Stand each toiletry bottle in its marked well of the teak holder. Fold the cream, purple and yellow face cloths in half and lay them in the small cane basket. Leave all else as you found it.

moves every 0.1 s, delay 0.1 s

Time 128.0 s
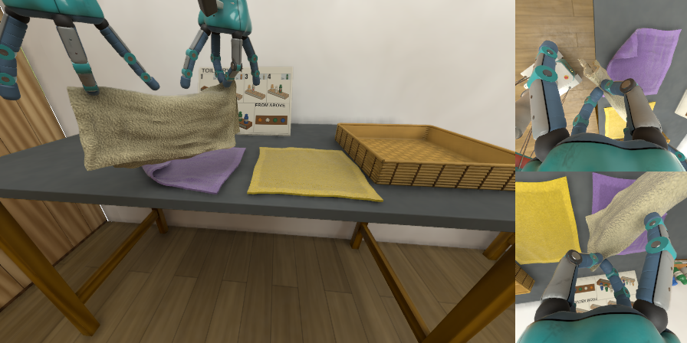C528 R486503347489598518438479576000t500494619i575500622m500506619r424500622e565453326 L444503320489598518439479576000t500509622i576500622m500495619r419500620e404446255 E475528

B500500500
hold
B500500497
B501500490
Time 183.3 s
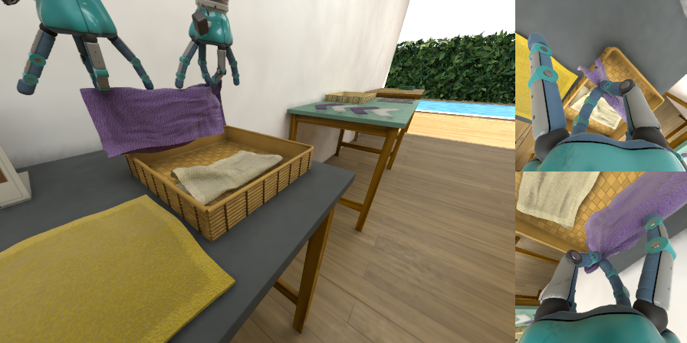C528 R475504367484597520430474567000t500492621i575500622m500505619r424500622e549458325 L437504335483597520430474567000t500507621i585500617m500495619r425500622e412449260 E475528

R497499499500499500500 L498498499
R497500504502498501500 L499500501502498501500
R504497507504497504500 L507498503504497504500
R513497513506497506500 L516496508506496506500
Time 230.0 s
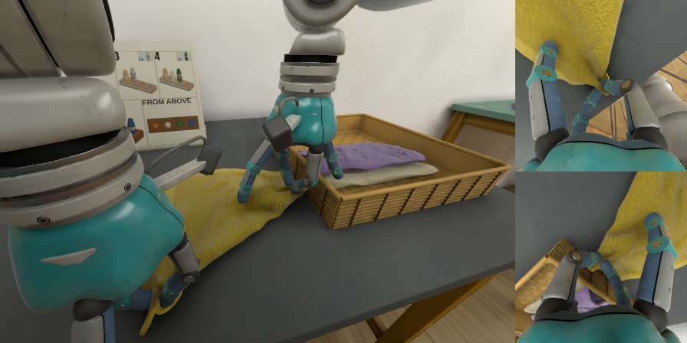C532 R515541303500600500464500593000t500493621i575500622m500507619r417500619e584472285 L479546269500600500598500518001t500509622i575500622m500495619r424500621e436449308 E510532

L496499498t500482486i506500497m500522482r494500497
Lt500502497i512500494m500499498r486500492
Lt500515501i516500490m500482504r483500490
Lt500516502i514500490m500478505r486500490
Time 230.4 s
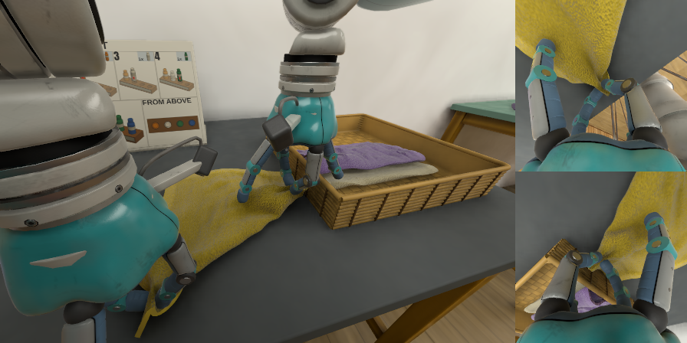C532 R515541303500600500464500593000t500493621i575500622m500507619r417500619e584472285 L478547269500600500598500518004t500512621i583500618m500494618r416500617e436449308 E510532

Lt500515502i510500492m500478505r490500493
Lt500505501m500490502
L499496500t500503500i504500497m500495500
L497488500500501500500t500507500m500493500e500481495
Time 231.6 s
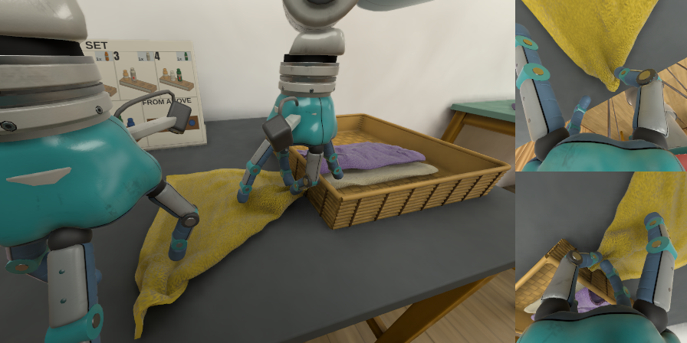C532 R515541303500600500464500593000t500493621i575500622m500507619r417500619e584472285 L475538274500600500591500541053t500533623i597500608m500467623r403500608e436429300 E510532

L498498507500484500500
L498498507501484501500e496499499
L499498507501485501500e497498499
L499498507500485500500e494500500
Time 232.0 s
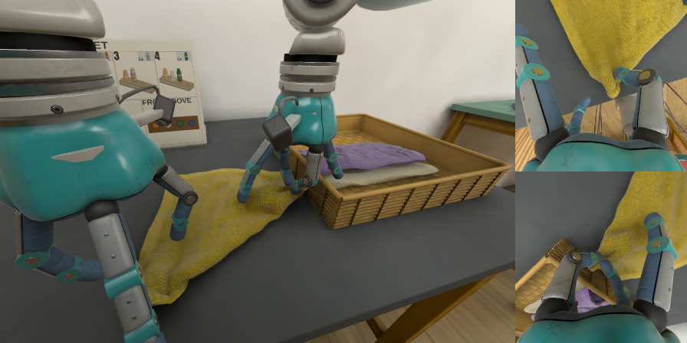C532 R515540303500600500464500593000t500493621i575500622m500507619r417500619e584472285 L475537277500600500579500562053t500533623i597500608m500467623r403500608e433429300 E510532

L498498507500485500500
L498498507500485500500
L499498507500485500500
L499498508500485500500
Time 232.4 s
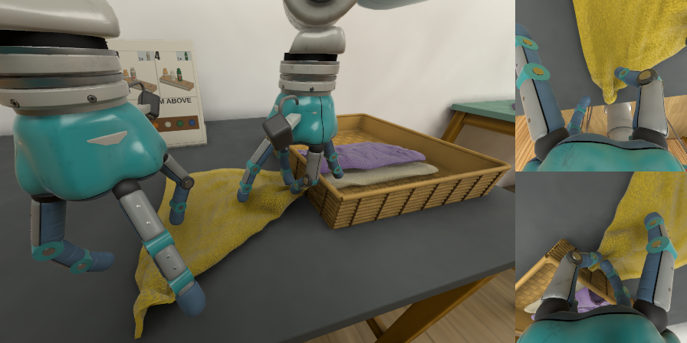C532 R515540303500600500464500593000t500493621i575500622m500507619r417500619e584472285 L474537281500600500563500578053t500533623i597500608m500467623r403500608e430430301 E510532

L498498507500485500500
L498498507501485500500
L499498507501485500500e497499499
L499498507500484500500e497499499
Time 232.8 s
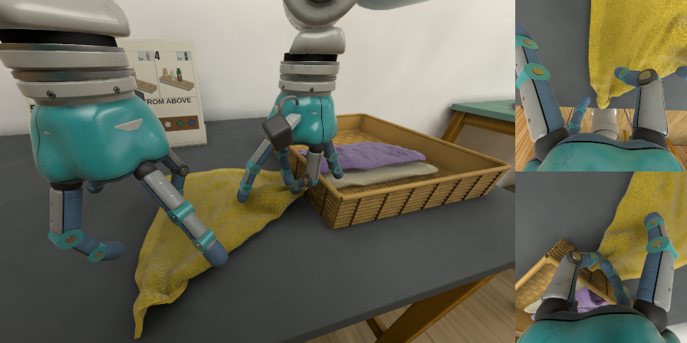C532 R515540303500600500464500593000t500493621i575500622m500507619r417500619e584472285 L473537284500600500543500590053t500533623i597500608m500467623r403500608e427430301 E510532

L498498508500484500500e495500500
L498498508500485500500e495500500
L498498507500485500500
L499498507500485500500
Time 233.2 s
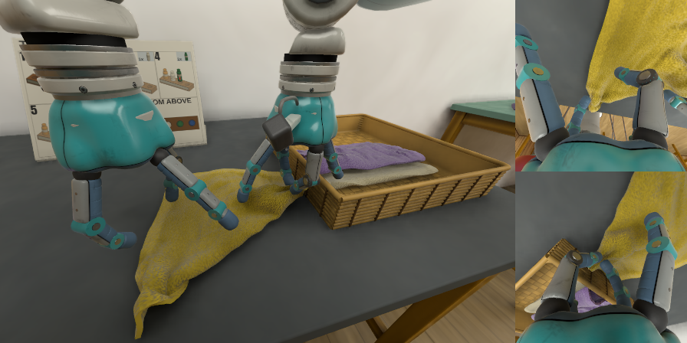C532 R515541303500600500464500593000t500493621i575500622m500507619r417500619e584472285 L473537288500600500521500598053t500533623i597500608m500467623r403500608e425430300 E510532

L498498507500485500500
L498498507500485500500
L498498507501485500500
L499498507501485500500
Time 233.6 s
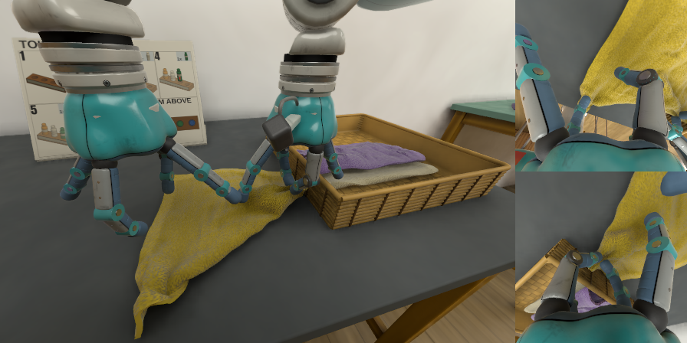C532 R515541303500600500464500593000t500493621i575500622m500507619r417500619e584472285 L472536291500600500498500600053t500533623i597500608m500467623r403500608e423430300 E510532

L499498507500484500500
L498498507500484500500
L498498507500486500500e499498499
L499498506500489500500
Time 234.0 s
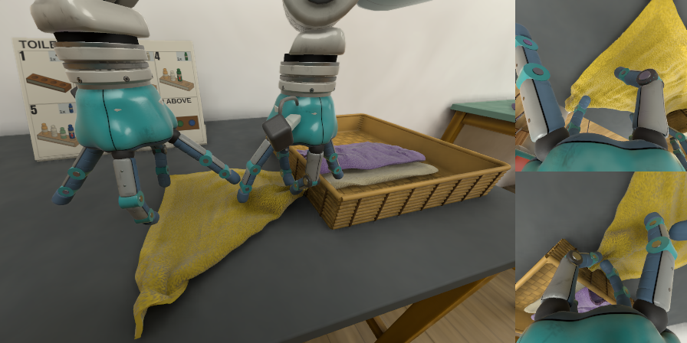C532 R515541303500600500464500593000t500493621i575500622m500507619r417500619e584472285 L471536295500600500474500597053t500533623i597500608m500467623r403500608e421430300 E510532

L500498504500492500500
L499498502500495500500
hold
R500498499 L500499499
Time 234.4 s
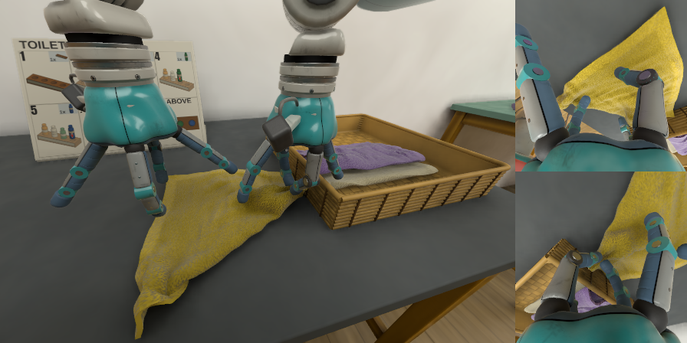C532 R515541303500600500464500593000t500493621i575500622m500507619r417500619e584472285 L471536296500600500464501593053t500533623i597500608m500467623r403500608e421430300 E510532

hold
hold
hold
L503506500501503500500
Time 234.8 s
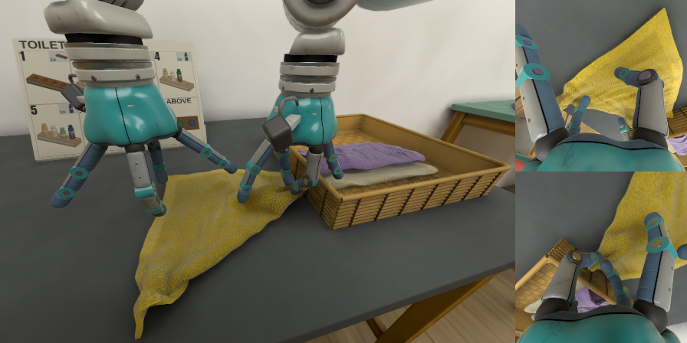C532 R515541303500600500464500593000t500493621i575500622m500507619r417500619e584472285 L471536296500600500464500593053t500533623i597500608m500467623r403500608e421430300 E510532

L506514501501505500500
L506518501500505500500
L503518500500503500500
L501516499
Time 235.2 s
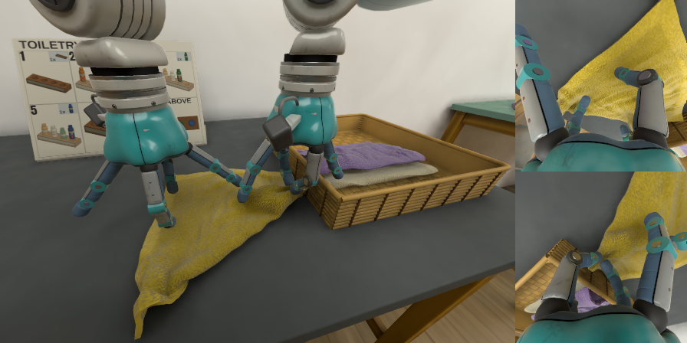C532 R515541303500600500464500593000t500493621i575500622m500507619r417500619e584472285 L473544297500600500470500596053t500533623i597500608m500467623r403500608e425436303 E510532

L500514499
L500511500
L500508500500500500500
L500504499
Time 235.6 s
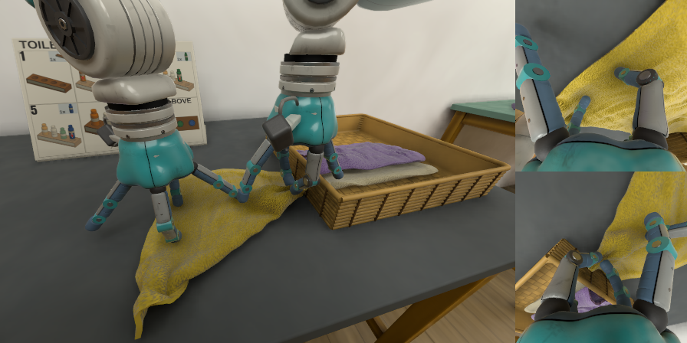C532 R515541303500600500464500593000t500493621i575500622m500507619r417500619e584472285 L473549297500600500470500596053t500533623i597500608m500466623r403500608e427440305 E510532

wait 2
Lt500496500m500504500
Lt500495500
hold
Lt500499500m500501500
Lt500485495i498500502m500520494r503500502
Lt500473488i496500504m500537482r505500504
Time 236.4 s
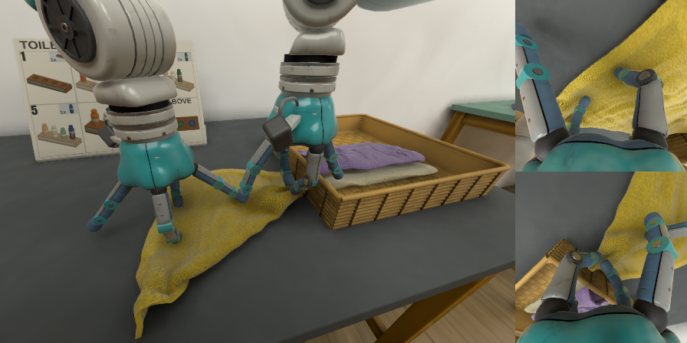C532 R515541303500600500464500593000t500493621i575500622m500507619r417500619e584472285 L474549297500600500470500596051t500532623i596500609m500467623r404500609e427440305 E510532

Lt500466480i493500505m500545470r505500504
Lt500474484i494500505m500534476r505500504
Lt500484492i495500504m500520488r505500504
Li494500504r505500504
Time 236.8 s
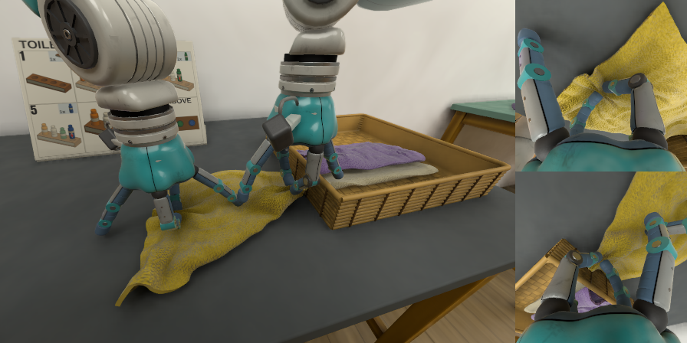C532 R515541303500600500464500593000t500493621i575500622m500507619r417500619e584472285 L473550297500600500471500596004t500511616i590500614m500494613r410500613e427441305 E510532

Lt500482489m500522485r506500504
Lt500478486i495500503m500525481
Lt500475484i494500503m500526479r506500504
Li494500503m500527478r506500503
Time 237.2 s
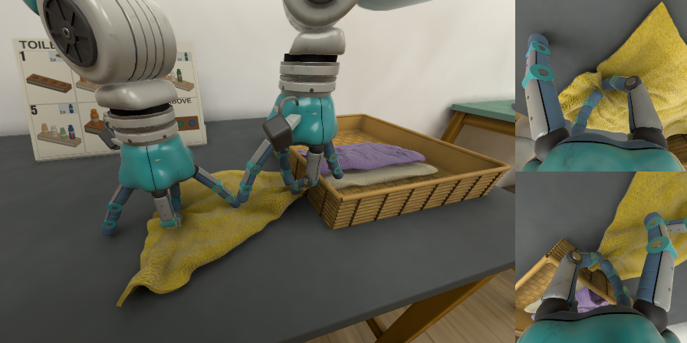C532 R515541303500600500464500593000t500493621i575500622m500507619r417500619e584472285 L474549297500600500471500596003t500511620i583500618m500494616r414500616e427440305 E510532

Lt500474481i494500503m500529475r506500503
Lt500473480i495500503m500531474r506500503
Lt500473479i496500502m500531472r506500503
R500497500500501500500 L498495498t500473478m500532471
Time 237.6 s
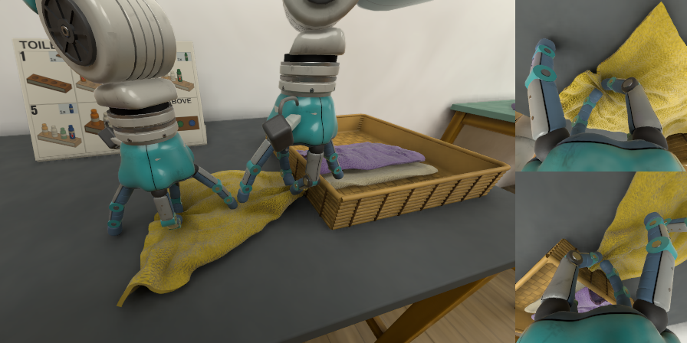C532 R515541303500600500464500593000t500493621i575500622m500507619r417500619e584472285 L474549297500600501471500596003t500510622i577500621m500494618r419500619e427440305 E510532

R500493500500502500500 L496487498t500472477m500533469e496489495
R500490500500503500500 L495480497r504500502e493483492
R500489500501503500500 L495476497
R501489501501503500500 L496476497
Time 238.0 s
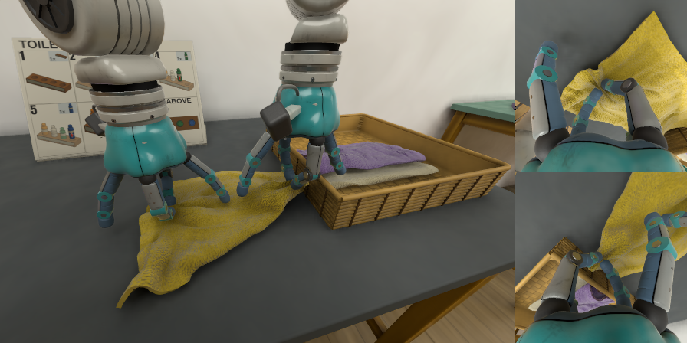C532 R515537303500600500467500594000t500493621i575500622m500507619r417500619e585470285 L472542296500600500471500596003t500510622i575500622m500494619r424500621e424434302 E510532

R501488501500503500500 L496476498
R500483502 L495473498
R499474504 L494468500500498500500
R498466506500498500500 L494463501499497500500
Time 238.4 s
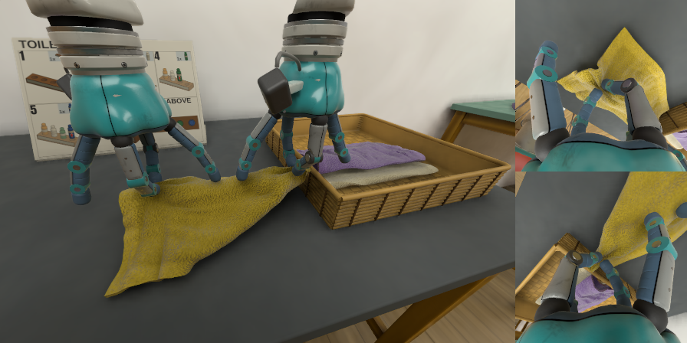C532 R515532304500600500470500595000t500493621i575500622m500507619r417500619e585468285 L470532296500600500470500595003t500510622i575500622m500494619r424500622e419429299 E510532

R498460507500497500500 L494460502499497500500
R499458508500497501500e497476498 L494458502500497500500e479481479
R499459508500497501500 L494459502500497500500e481483479
R499465506500498500500 L495465502
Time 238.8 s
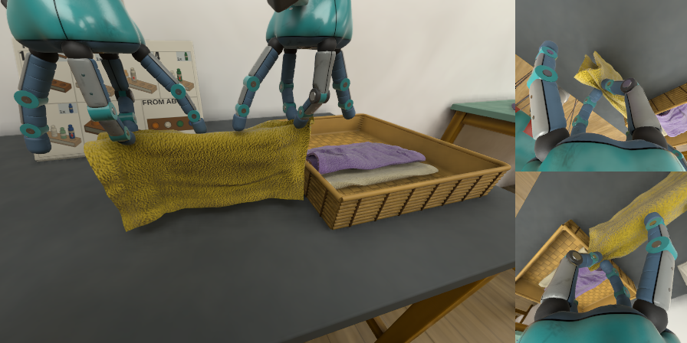C532 R515513308500600500465500594000t500493621i575500622m500507619r417500619e584457285 L467513297500600500465500594002t500510622i575500622m500494619r424500622e407419288 E510532

R499475504500498500500 L496475502500499500500
R499485503 L498485501500499501500
R500492501 L499493500
hold
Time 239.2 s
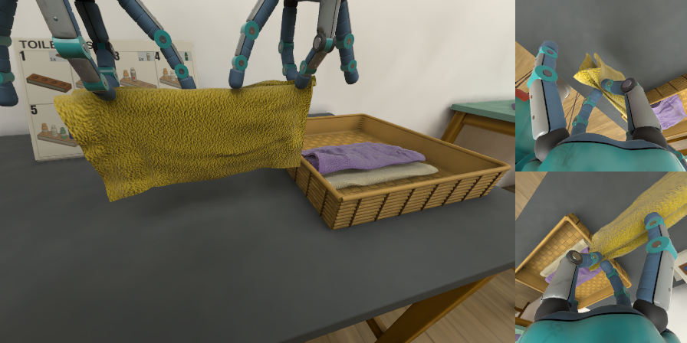C532 R514506310500600500464500593000t500493621i575500622m500507619r417500619e583454284 L466506298500600500464500593002t500510622i575500622m500494619r424500622e404417285 E510532

hold
hold
L500499499
hold
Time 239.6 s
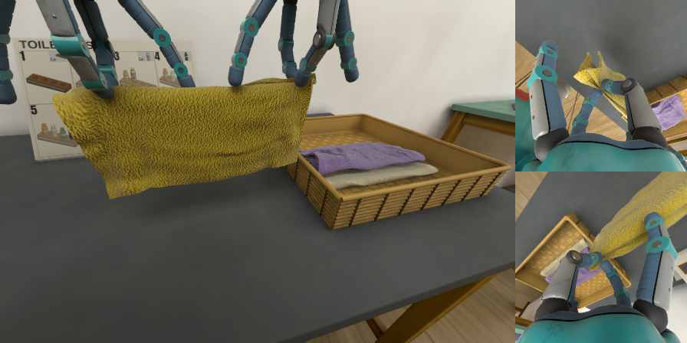C532 R514506310500600500464500593000t500493621i575500622m500507619r417500619e583454284 L466506298500600500464500593002t500510622i575500622m500494619r424500622e404417285 E510532

hold
hold
hold
hold
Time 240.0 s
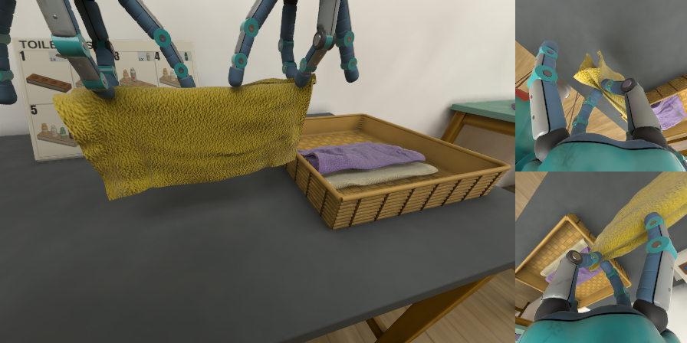C532 R514506310500600500464500593000t500493621i575500622m500507619r417500619e583454284 L466506298500600500464500593002t500510622i575500622m500494619r424500622e404417285 E510532

Le495507503
Le489516507
Le487521510
Le488521510
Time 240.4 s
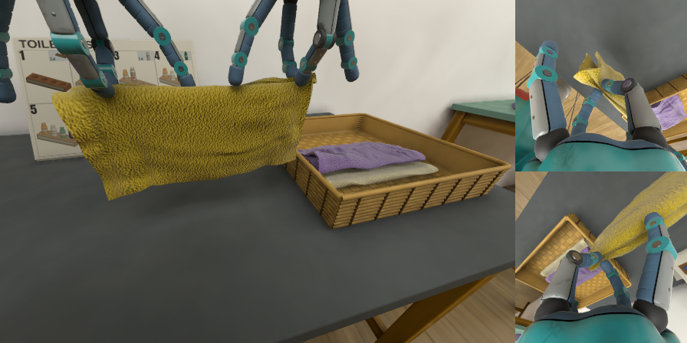C532 R514506310500600500464500593000t500493621i575500622m500507619r417500619e583453284 L466506298500600500464500593002t500510622i575500622m500494619r424500622e402420286 E510532

Le489522510
L500499498e490524510
Le491523509
R501497500 L500497500e493521508
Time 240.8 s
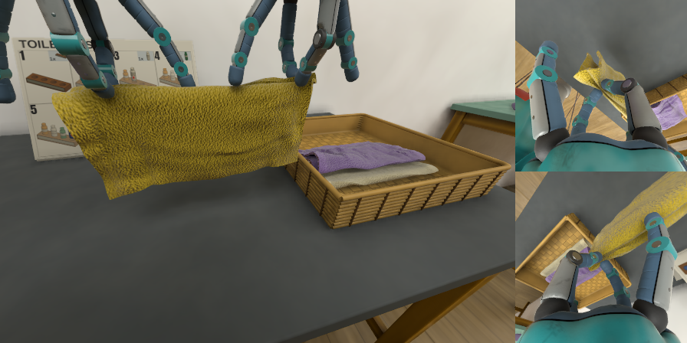C532 R514506310500600500464500593000t500493621i575500622m500507619r417500619e583453284 L466506298500600500464500593002t500510622i575500622m500494619r424500622e397432291 E510532

R504490503 L503490503e497513506
R510486509502500500500 L508486509501500500500
R519489518507500501500 L518490518507500502500
R528494527512500502500 L527495527512500503500
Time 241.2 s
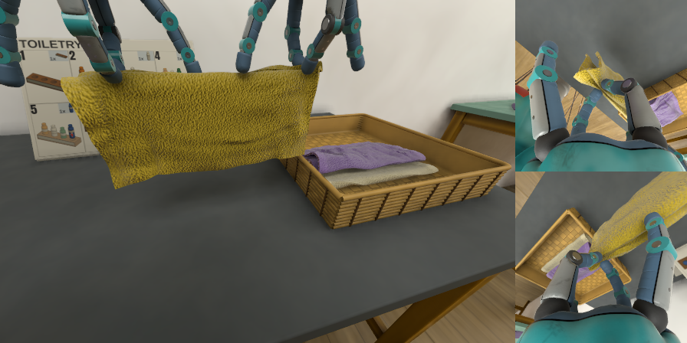C532 R517502313500600503464497593000t500493621i575500622m500507619r417500619e584452284 L469502301500600502464498593002t500510622i575500622m500494619r424500622e397435293 E510532

R534498533514501503500 L532498533514500504500t500472476
R536499536514501503500e531502490 L534498536514500504500
R536499536514500503500e530502489 L534499537514500504500
R536499536514500503500 L534499537515500503500
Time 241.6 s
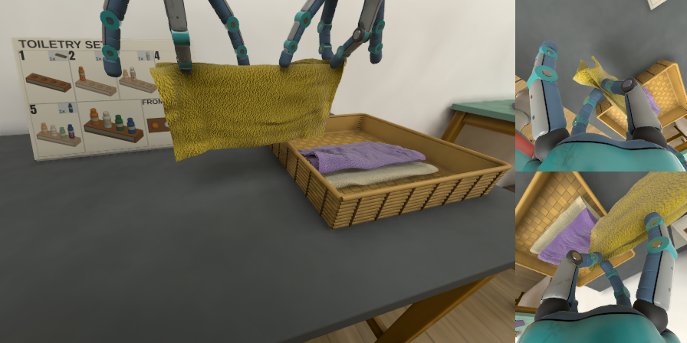C532 R533502330494597525465475590000t500493621i575500622m500507619r417500619e598453279 L484502318494597524465476590002t500510622i575500622m500494619r424500622e417434301 E510532

R537499537514501503500 L535499537515500503500
R537499538515501503500 L535499537515500504500
R537499537515500503500 L535499537515500504500
R538499537515500503500 L534499537515500504500m500531470
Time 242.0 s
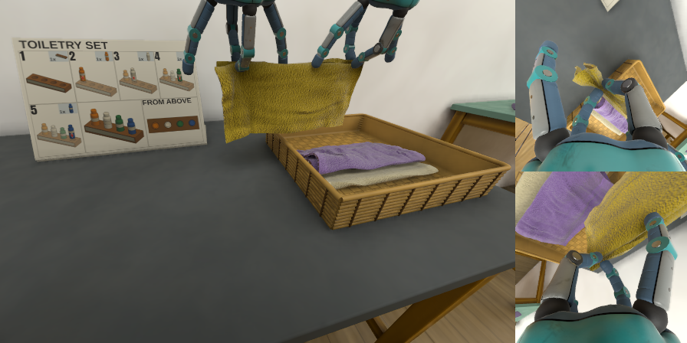C532 R547502347489589544466455583000t500493621i575500622m500507620r417500619e608457275 L500502335489589543467456583002t500510622i575500622m500495618r424500622e436435303 E510532

R537499537515501503500 L534499537515500503500e544507498
R538499537514501503500e514510492 L534499538515500503500e545510496
R538499537514501503500e511510494 L534498538515500504500e545514494
R538499537514501503500m500467467e508513496 L533498537514500504500e545517492
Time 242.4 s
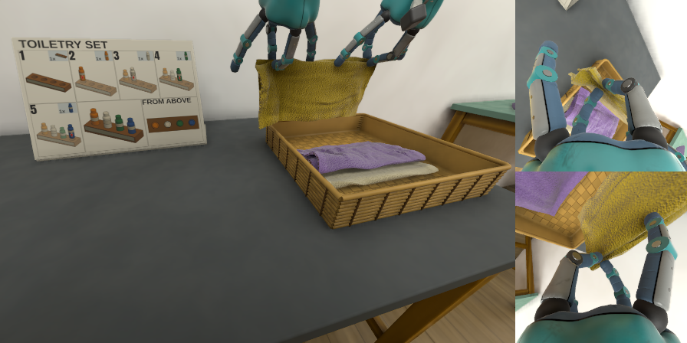C532 R561501362485580559469440574000t500493621i575500622m500507620r417500619e613460273 L513501350485580559469440574002t500510622i575500622m500495618r424500622e450438303 E510532

R535499534514501503500e506514497 L531499534514500503500e542521491
R531499529512501502500 L526499530512500503500m500530471
R523499522509501501500 L518498522509500503500
R515498514506501501500 L511497514507500502500
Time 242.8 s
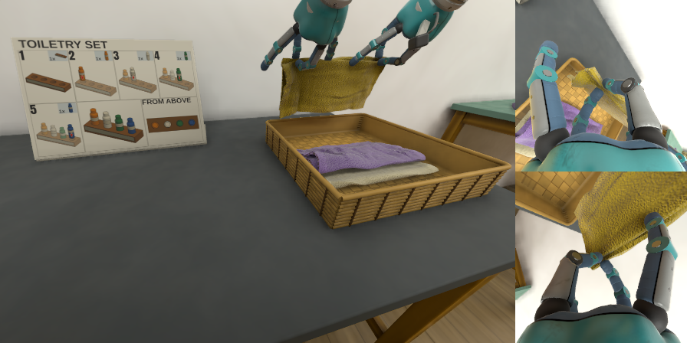C532 R574501377482566572472426561000t500493621i576500621m500507620r417500619e615466272 L527501364482567572472427562001t500511622i575500622m500496617r424500621e471449298 E510532

R509498507 L504497507m500530472
L501498503
R503498501501500500500
hold
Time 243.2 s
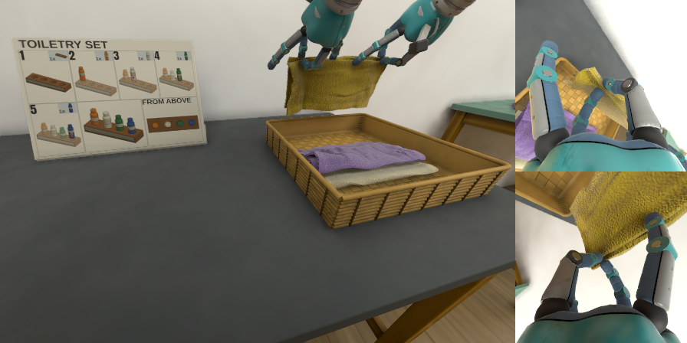C532 R576501379481564574472424559000t500493620i576500621m500507620r417500619e615468272 L529501366481565574472425560001t500511622i575500622m500496617r424500621e474451297 E510532

hold
hold
hold
hold
hold
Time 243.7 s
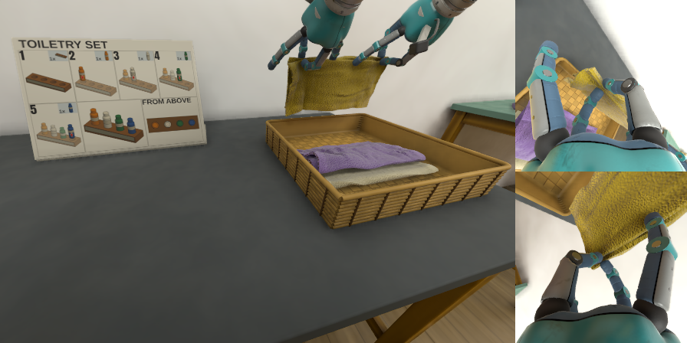C532 R576501379481564574472424559000t500493620i576500621m500507620r417500619e615468272 L529501366482565574473425560001t500511622i575500622m500496617r424500621e474451297 E510532

hold
R501508499 L497507500
R501518500 L496517500501499500500
R501529501 L496527500502498501500
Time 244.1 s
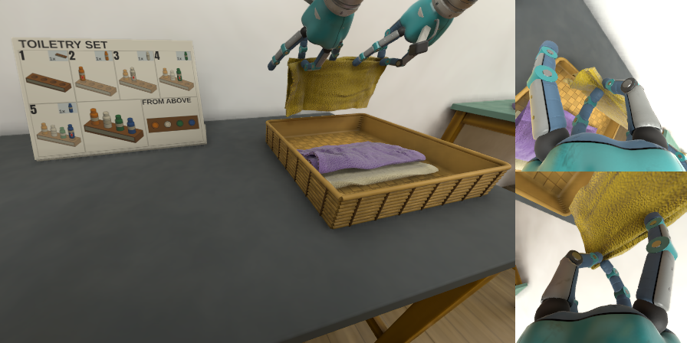C532 R576504379481564574472424559000t500493620i576500621m500507620r417500619e615470272 L528504367481565574472424559001t500511622i575500622m500496617r424500621e474453298 E510532

R501533501 L497531500
R502533499 L498531499
R503529497 L498528497
R504524492498500500500 L499523493499499500500
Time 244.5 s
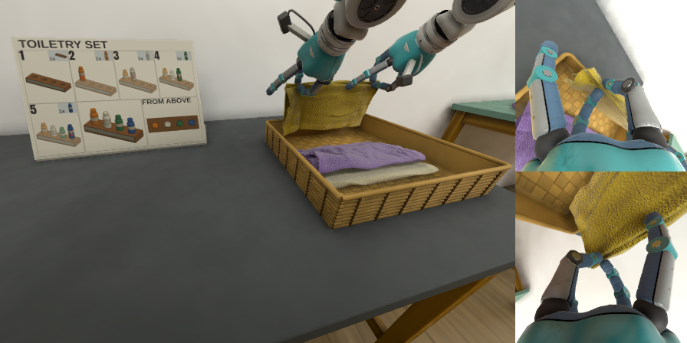C532 R575517379481564574472424558000t500493620i576500621m500507620r417500619e614477272 L528517366480564574472424558001t500511622i575500622m500496617r424500621e476461297 E510532

R505519488496500499500 L500518489496499499500
R505513487493501498500e503498498 L501513488494500498500
R504510487491501498500e501495500 L501510488492500498500
R505508487491500498500e502495499 L501509487491500498500
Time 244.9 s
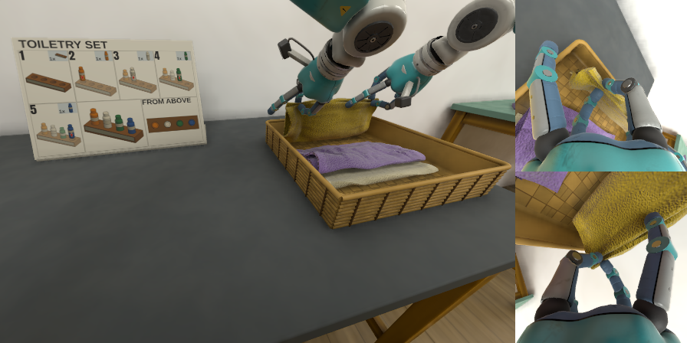C532 R576526374482570569471429564000t500493621i576500621m500507620r417500619e616478271 L529525362481569570470429563002t500511622i575500622m500496617r424500621e476464298 E510532

R505508485491500498500 L502508485491500498500m500530471
R505507484490501498500 L502507484491500498500
R505507483490500497500 L502507484491499497500
R505506484491500497500 L502507485491499497500
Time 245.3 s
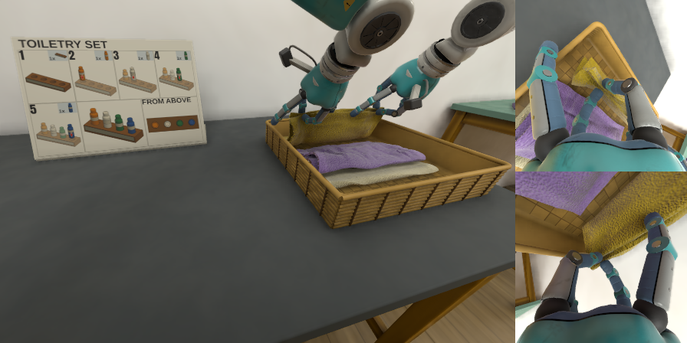C532 R578529369484578560469438572000t500493621i575500622m500507620r417500619e617476271 L531529356484578561468437571002t500510622i575500622m500495618r424500621e475464298 E510532

R505505484491500498500 L502506485491500498500
R504504485491500498500 L502504486491500498500
R503503486491500498500 L502503487492500498500
R503502487492500498500 L502503487493500498500m500531470
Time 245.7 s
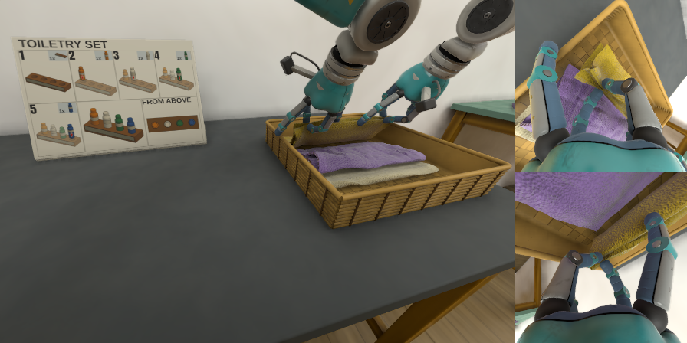C532 R580533361487587548466451580000t500493621i575500622m500507620r417500619e618475270 L533533349487587548466450580002t500510622i575500622m500495618r424500622e474466299 E510532

R503502487492500498500 L502502487492500498500
R503502486492500498500 L502502487492500498500
R503501486492500498500 L502502487492500498500
R503501486492500498500 L502502486492500498500
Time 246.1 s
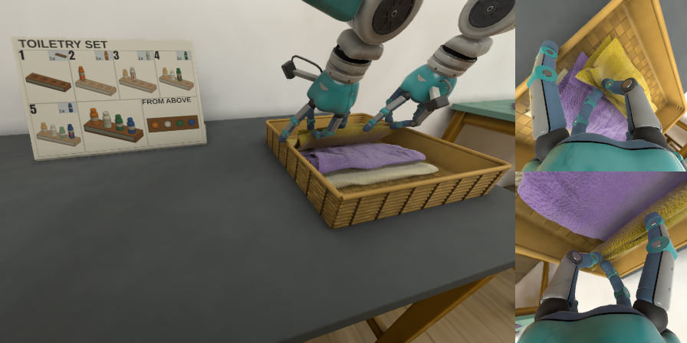C532 R581534356489591539465460585000t500493621i575500622m500507619r417500619e618474270 L534534344490591540465460584002t500510622i575500622m500495618r424500622e473466300 E510532

R503501487492500498500 L502501487492500498500
R502501488492500498500 L502501488493499499500
R502500490493500499500 L501501490495499499500
R501500493 L501500494497500499500
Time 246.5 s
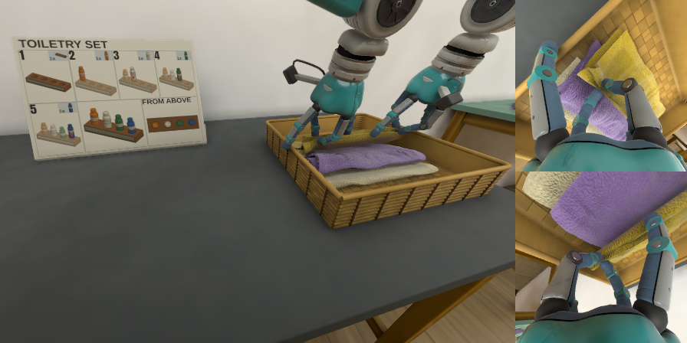C532 R583536350493596527464472589000t500493621i575500622m500507619r417500619e617473270 L535536338492596528463471588002t500510622i576500622m500495619r424500622e473467300 E510532

L500499498
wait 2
Rm500468469r497500498 L499498499m500531470
R499497499t500517486i505500498m500476480r496500498 Lt500480484i504500498m500522481r495500498
Rt500498498i511500494m500498497r491500493 Lt500499496i513500493m500501498r488500494
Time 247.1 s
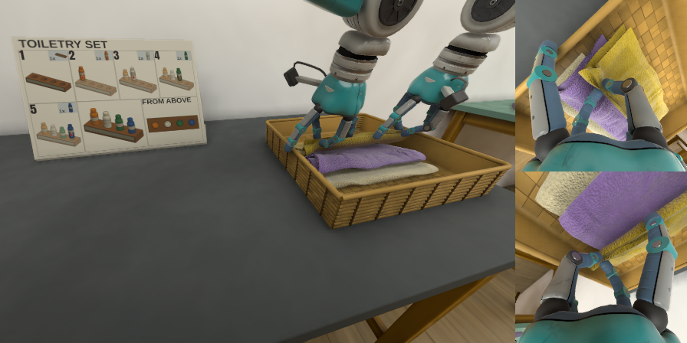C532 R583536349493596525464474589000t500493621i575500621m500507619r417500619e618473270 L536536337493596526463473589002t500510622i576500622m500495619r424500622e472468300 E510532

Rt500484502i515500491m500516503r493500495 Lt500513501i514500492m500483504r484500491
Rt500482502m500520504r489500491 Lt500515501i511500493m500479505r487500492
Rt500485503i509500493 Lt500514502i509500493m500477505r492500494
R498499499500500500500t500494501i506500495m500509502r496500496 Lt500506501i508500493m500490502r495500496
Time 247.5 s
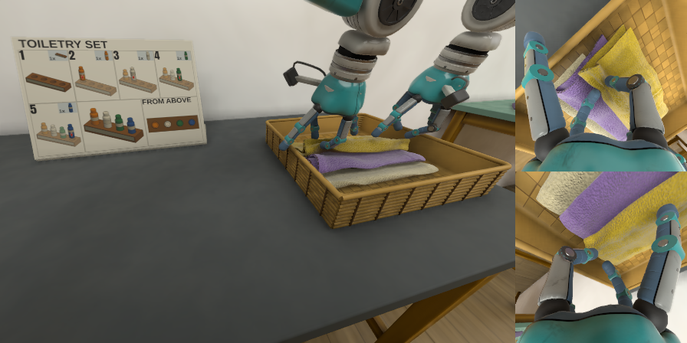C532 R584536349493597525464474590028t500478622i589500614m500519622r407500611e618473270 L535536337493596526463473589028t500522623i589500614m500481622r409500613e472468300 E510532

Rr497500497 Lt500501501i506500495m500497501
Ri502500499 Lt500499500r497500497
Rt500498500m500503500 Lt500502500m500499500r497500497
R500498496498500499500t500490500i501500500m500511500 L501498496498500499500t500510500m500490500
